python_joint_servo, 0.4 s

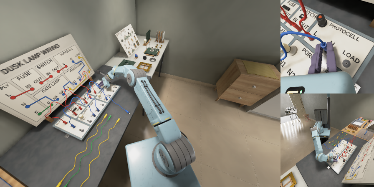R joints -9 72 18 51 31 74 48, 703 350 64, -12 87 -49, 99 14 0, 11. Torso joints 493. Base. Camera 15 165 677, 63 -17 -76, -26 -97 0
arm.servo_j([-0.150, 1.265, 0.311, 0.886, 0.533, 1.285, 0.830])
arm.gripper.move(0.011)
torso.move(0.493)
base.move(0.000, 0.000, 0.000)

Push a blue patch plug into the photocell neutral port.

arm.servo_j([-0.151, 1.274, 0.310, 0.881, 0.533, 1.283, 0.828])
arm.gripper.move(0.000)
